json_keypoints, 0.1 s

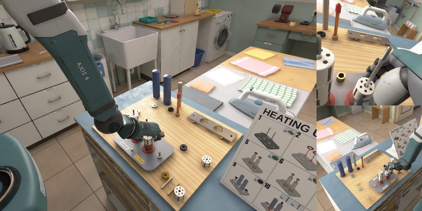R 492 -25 89, 18 29 -94, 85 -53 0, 39, tips 15 20 124, 24 73 125, 7 74 125. Base. Camera 204 -392 592, 55 58 -60, 72 -69 -2
{"arm": {"points": [470.9, -60.6, 201.6, 467.5, -9.9, 89.0, 517.4, -41.1, 88.8], "thumb": [14.9, 19.5, 124.2], "index": [24.0, 73.3, 125.5], "middle": [6.7, 73.6, 125.3]}, "base": [0.0, 0.0, 0.000]}

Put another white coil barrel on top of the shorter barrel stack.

{"arm": {"points": [469.3, -66.7, 210.8, 464.6, -16.0, 97.8, 516.8, -49.2, 97.7], "thumb": [15.0, 18.4, 124.3], "index": [24.0, 75.3, 125.5], "middle": [6.7, 75.6, 125.4]}}
